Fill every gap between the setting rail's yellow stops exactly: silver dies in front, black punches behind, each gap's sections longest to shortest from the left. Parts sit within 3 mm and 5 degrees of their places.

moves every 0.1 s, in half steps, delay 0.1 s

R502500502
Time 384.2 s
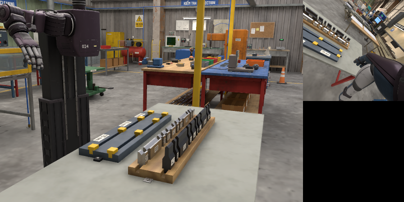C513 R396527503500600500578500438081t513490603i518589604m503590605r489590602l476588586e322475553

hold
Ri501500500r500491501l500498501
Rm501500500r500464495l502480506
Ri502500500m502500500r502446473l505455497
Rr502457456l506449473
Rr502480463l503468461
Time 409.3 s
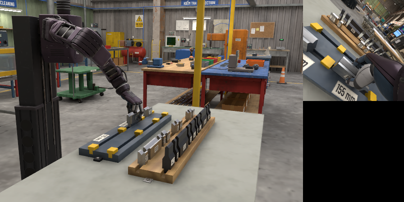C513 R484586554499600500592501461020t514522604i521554606m507555606r492536547l482535542e444506509

R499504504
R499504504
R499502506
R499498508
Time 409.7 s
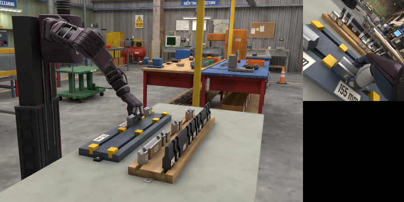C513 R484589555499600500592501461020t514522604i521554606m507555606r492536547l482535542e445508510

R499496506
R499496504
R499496504
hold
hold
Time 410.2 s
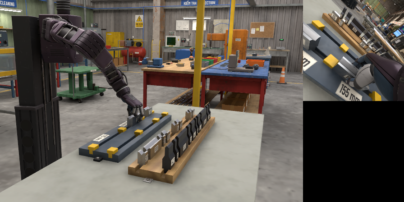C513 R484589555499600500592501461020t514522604i521554606m507554606r492536547l482535542e445508511

R498500502t503521493i497489496m498489496
Rt501505499i499497499m499497499
R498498500t500499500i500502500m500502500
Rt500497500i501503500m501504500
Rt500495500i501507500m501507500r500500501l500500501
R498494502t500491499i500510499m500510499r500500503l501498502
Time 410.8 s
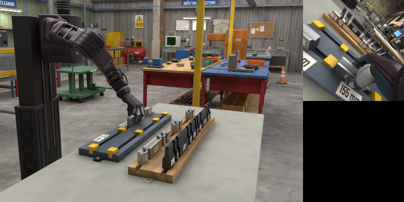C513 R484589555499600500592501461026t514519605i521557606m507558606r492536547l482535542e445508510

R498478502t499494500i499507500m499507500r500497504l500499503
R498460502t499498500m498503500r500498505l500499505
R503446504r500499502l500499504
R511442509t500502500r500500502e504460497
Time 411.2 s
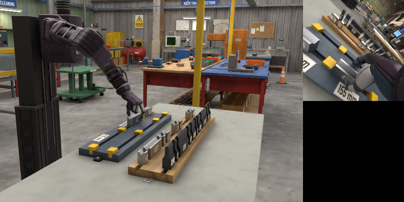C513 R484583555499600500592501461040t513512604i520565606m506565606r492534552l482533547e444504509

R536454523r500500502l501499502
R562470538
R584486549r500500502
R592496554l500500501
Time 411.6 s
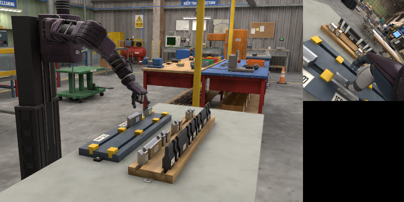C513 R494575561499600500592501460039t513514604i520565606m505565606r492534554l482532549e452499516

R593502556r500500501e554502567
R593504556500498498500e550502572
R595502558500498498500e547508578
R595502558e542516581
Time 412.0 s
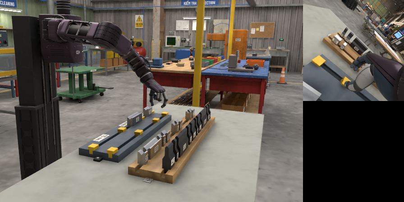C513 R515575572499600500592501461039t513514604i520565606m505565606r492533555l482532550e463500532

R594504554e534520582
R596506551e531526593
R597510543e524532600
R595512533e515540607
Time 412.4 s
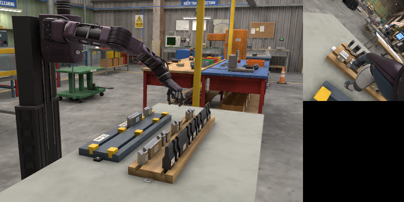C513 R535577583498600500592501461039t513514604i520565606m505565606r492534555l482532550e470506552

R575512516
R549510501
R523506495499500496500
hold
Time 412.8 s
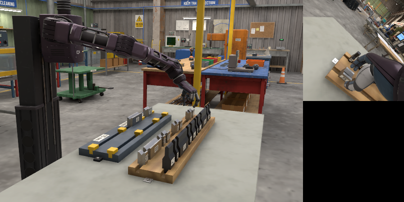C513 R550579586498600500592501461039t513514604i520565606m505565606r492534555l482532550e470512567

hold
R500500500
hold
hold
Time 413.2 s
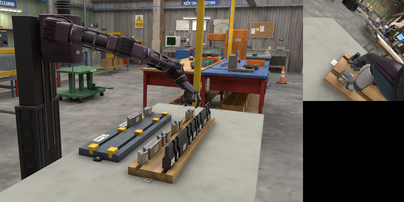C513 R551579585500600500592500461039t513514604i520565606m505565606r492534555l482532550e470513567

R498512500
R498526498t500505500i500494500m500494500
R498536498
R498536500i500493499m500494499
